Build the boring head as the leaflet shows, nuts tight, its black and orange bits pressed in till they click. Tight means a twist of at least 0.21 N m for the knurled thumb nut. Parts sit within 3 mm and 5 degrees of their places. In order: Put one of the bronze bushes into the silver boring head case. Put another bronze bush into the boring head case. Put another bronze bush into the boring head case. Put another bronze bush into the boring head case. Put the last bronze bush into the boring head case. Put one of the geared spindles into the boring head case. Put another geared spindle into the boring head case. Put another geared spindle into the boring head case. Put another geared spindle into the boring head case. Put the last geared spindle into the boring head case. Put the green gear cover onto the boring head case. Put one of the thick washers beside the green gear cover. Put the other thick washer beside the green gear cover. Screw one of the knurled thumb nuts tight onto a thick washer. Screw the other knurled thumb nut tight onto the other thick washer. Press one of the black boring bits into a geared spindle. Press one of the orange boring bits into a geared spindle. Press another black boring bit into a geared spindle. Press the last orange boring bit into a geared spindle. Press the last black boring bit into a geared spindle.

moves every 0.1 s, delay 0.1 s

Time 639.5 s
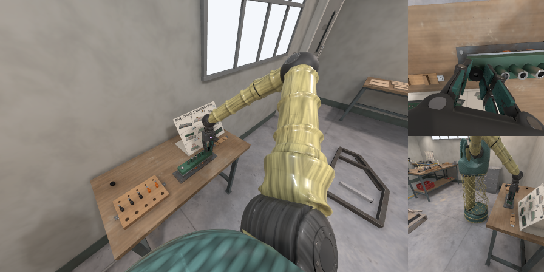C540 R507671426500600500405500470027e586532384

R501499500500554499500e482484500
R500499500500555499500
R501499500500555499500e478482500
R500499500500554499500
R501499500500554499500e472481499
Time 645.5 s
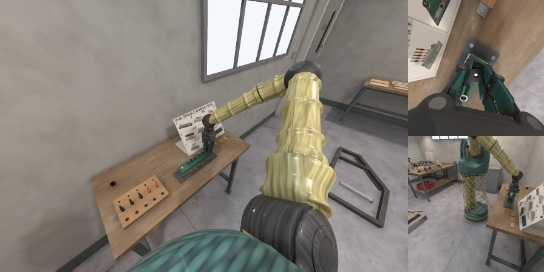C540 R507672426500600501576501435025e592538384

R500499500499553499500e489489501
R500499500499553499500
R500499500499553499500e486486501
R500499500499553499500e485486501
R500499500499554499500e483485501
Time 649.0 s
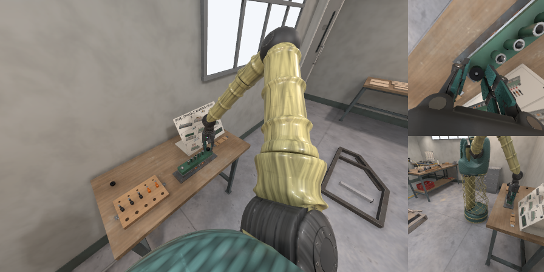C540 R508671426500600500401500515035e562515383

R500500500500446500500e530522502
R499499500500446500500
R499500499500446500500e525520501
R499499499500446500500
R500500499500446500500e521518500
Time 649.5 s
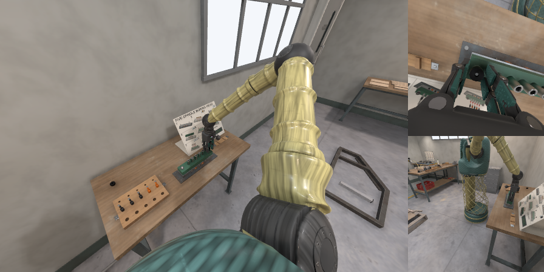C540 R508671426500600500434500425035e578526384

R500500499500446500500
R499500499500447501500e516515499
R499499499500447501500e515515499
R500499499500448500500
R499499500500448500500e510511500
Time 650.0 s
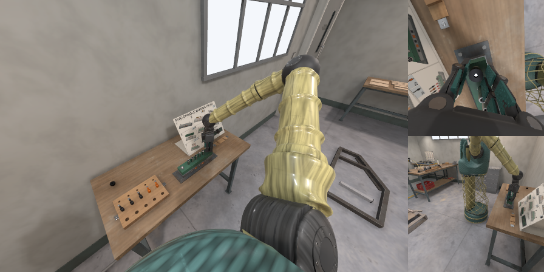C540 R508671426500600500528500404035e588534384

R499500500500449500500
R500500499500449501500e510511499
R500500499500449501500
R500500499500449501500e508510499
R499499500501449500500e508510499
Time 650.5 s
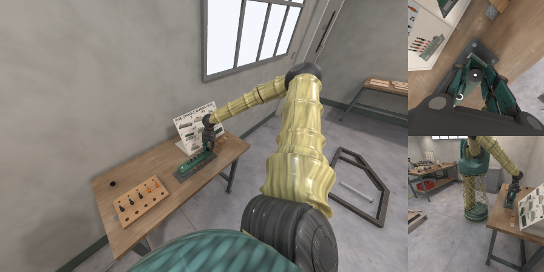C540 R508672426500600500595500467035e592540384

R500499499501448500500
R499499499500448500500e506506499
R499499499500455500500
R500500500500474500500
hold
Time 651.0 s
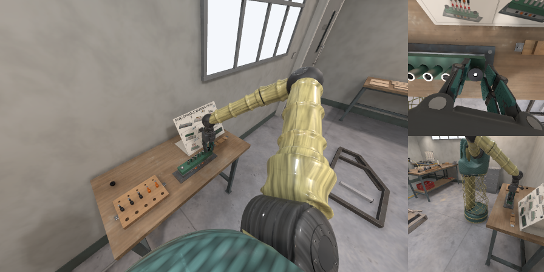C540 R508671426500600500585499552035e596543383

hold
R499499499500501500465
hold
R499499499500500500500
hold
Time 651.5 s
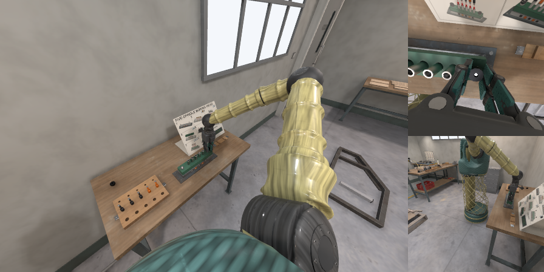C540 R508671425500600500584500554025e596543383

R500500500500506500500
R500500500500526500500e500499500
R500500500500544500500
R500500500500551500500e496493500
R500499500500552500500e495493500
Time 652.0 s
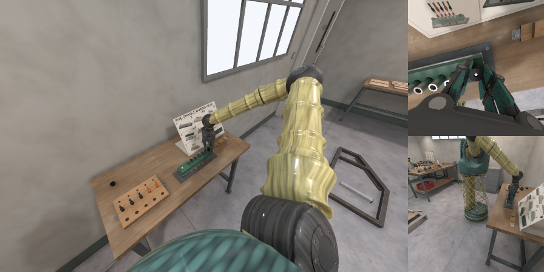C540 R508672426500600500599500513025e595543384

R500499500500552499500e493493501
R500499500500552499500
R500499500500552499500e492490501
R500499500500552499500
R500499500500552499500e489489501
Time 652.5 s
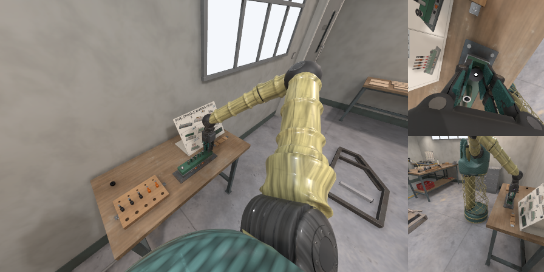C540 R508672426500600500567500425025e592539384

R500499500500552499500
R500499500500552499500e487488501
R500499500499552499500
R500499500499553499500e485486501
R500499500500554499500
